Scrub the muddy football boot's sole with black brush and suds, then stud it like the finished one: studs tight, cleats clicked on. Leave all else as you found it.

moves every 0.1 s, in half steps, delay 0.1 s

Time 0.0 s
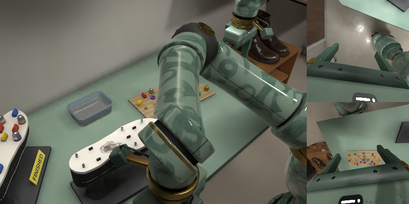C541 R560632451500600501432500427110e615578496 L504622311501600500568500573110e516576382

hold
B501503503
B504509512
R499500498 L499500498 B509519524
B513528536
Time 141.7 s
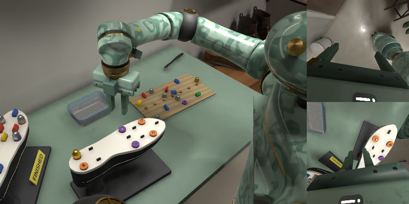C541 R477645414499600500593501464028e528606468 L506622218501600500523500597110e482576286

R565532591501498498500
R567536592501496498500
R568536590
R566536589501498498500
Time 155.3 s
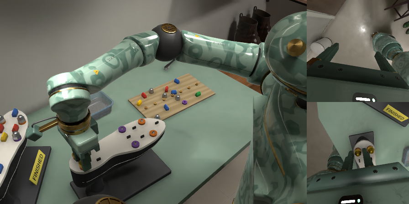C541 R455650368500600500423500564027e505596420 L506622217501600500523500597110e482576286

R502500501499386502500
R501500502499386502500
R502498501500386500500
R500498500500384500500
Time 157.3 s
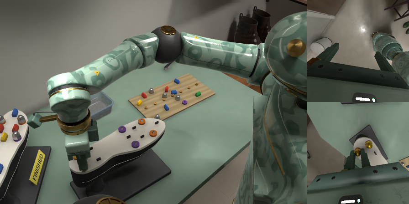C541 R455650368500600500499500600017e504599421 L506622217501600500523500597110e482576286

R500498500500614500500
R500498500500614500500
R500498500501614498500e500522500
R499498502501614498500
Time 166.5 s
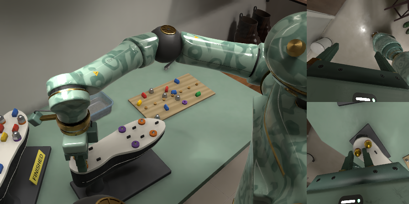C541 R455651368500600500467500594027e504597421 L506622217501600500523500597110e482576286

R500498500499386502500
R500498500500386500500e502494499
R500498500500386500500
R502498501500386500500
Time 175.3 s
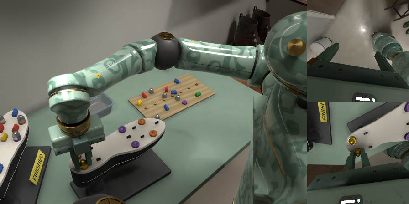C541 R455651368500600500598500522017e504604421 L506622218501600500523500597110e482576286

R501498498501614498500
R501498498499614498500
R501498498498614499500
R501498498500614500500e499524496
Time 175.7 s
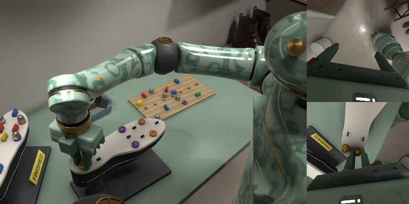C541 R455651368500600500582500443017e503608420 L506622217501600500523500597110e482576286

R501498498500604500510
R501498498498566499500
R502500499
R502500501500504500500
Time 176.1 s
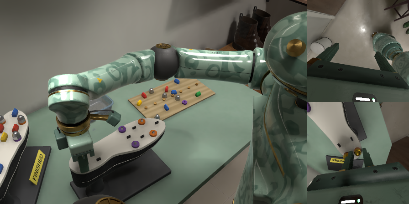C541 R455651368500600500535500406027e503611420 L506622217501600500523500597110e482576286

hold
hold
R502500501500452500500
R501500502500406500500
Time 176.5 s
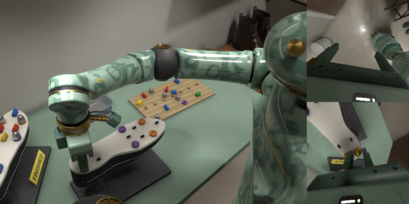C541 R455651368500600500537500407027e503610420 L506622217501600500523500597110e482576286

R501498502499386502500
R502498501499388502500
R502498501500386500500
R502498501500386500500
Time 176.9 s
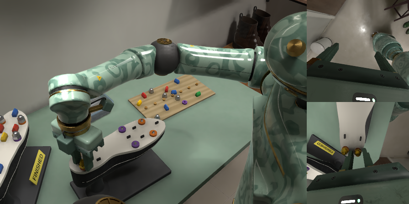C541 R455651368500600500593500463027e503606421 L506622217501600500523500597110e482576286

R500498500499386502500
R500500500499386502500
R500498500499386502500e502490501
R502498501499386502500
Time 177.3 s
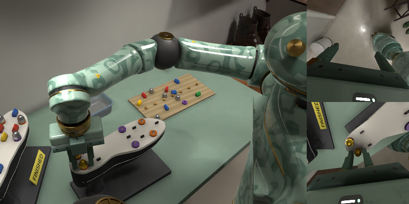C541 R455651368500600500590500544027e504602421 L506622217501600500523500597110e482576286

R502500501499386502500
R502500501500386500500
R500498500500386500500
R500498500499386502500
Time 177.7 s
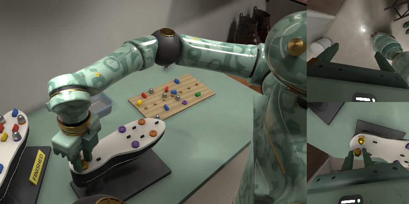C541 R455651368500600500527500596027e504599421 L506622217501600500523500597110e482576286

R502498501499388502500
R502498501499402502472
R500498500500480500500
R500498500500562500500
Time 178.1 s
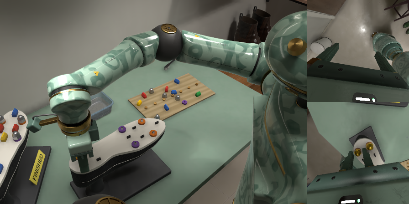C541 R455651368500600500458500591027e505597421 L506622217501600500523500597110e482576286

R502500501500606500500e495522503
R502500501500614500500
R502500501501614498500
R500500500501614498500
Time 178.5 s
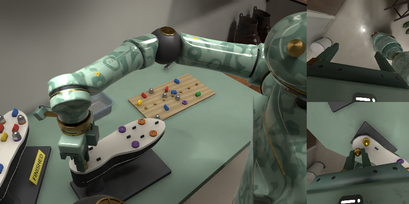C541 R455651368500600500530500595020e504600421 L506622217501600500523500597110e482576286

R500500500501614498500
R502500501501614498500
R502500501501614498500
R502500501501614498500
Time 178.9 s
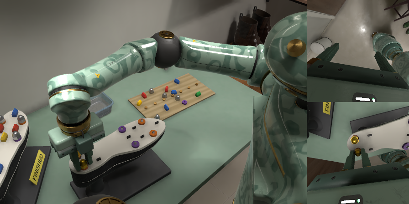C541 R455651368500600500591500542020e504603421 L506622217501600500523500597110e482576286

R502500501501616498500
R502500501501610498500
R502500501501584498500
R502500501501552498500
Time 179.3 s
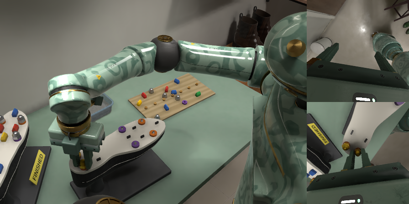C541 R455651368500600500593500464020e503606421 L506622217501600500523500597110e482576286

R502500501500526500500
hold
hold
hold
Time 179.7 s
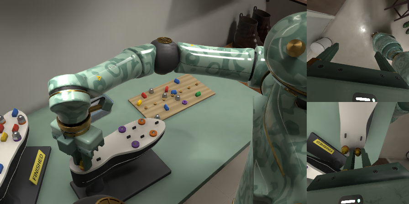C541 R455651368500600500586501449020e503607421 L506622217501600500523500597110e482576286

R502500501501546498500e499516496
R502500501499588498500
R502500501498586499500
R502498501500560500500
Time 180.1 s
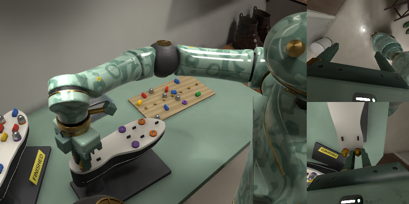C541 R455651368500600500560500420018e503610420 L506622217501600500523500597110e482576286

R502498501500532500500
hold
hold
R502498501500500500510
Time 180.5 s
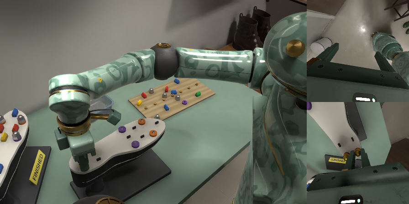C541 R455651368500600500543500410017e503610420 L506622217501600500523500597110e482576286

hold
hold
hold
R500500500500492500500
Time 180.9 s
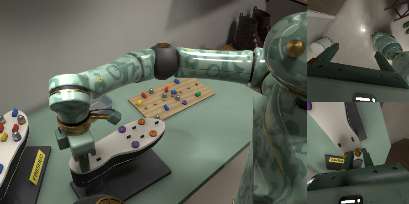C541 R455651368500600500543500410027e503610420 L506622217501600500523500597110e482576286

R500500500500454500500
R502500501500412500500
R502498501499390502500
R502498501499388502500
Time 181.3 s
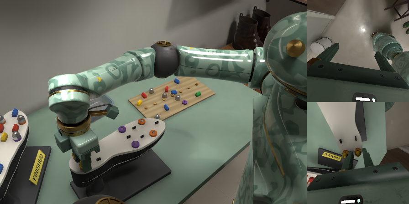C541 R455651368500600500576500435027e503608421 L506622217501600500523500597110e482576286

R500498500499394502500
R500500500500412500472
R500498500500488500500
R502498501500562500500
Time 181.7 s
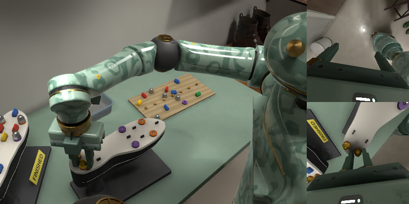C541 R455651368500600500600500496018e503605421 L506622217501600500523500597110e482576286

R502498501500578500500
R502498501500556500500
R502498501500528500500
hold
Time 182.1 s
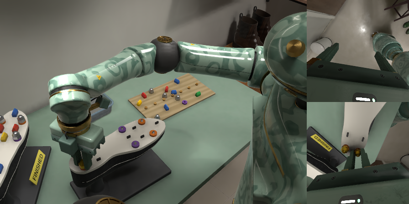C541 R455651368499600500589500455018e503606421 L506622217501600500523500597110e482576286

R500498500501506498500
hold
hold
R500498500499504502510
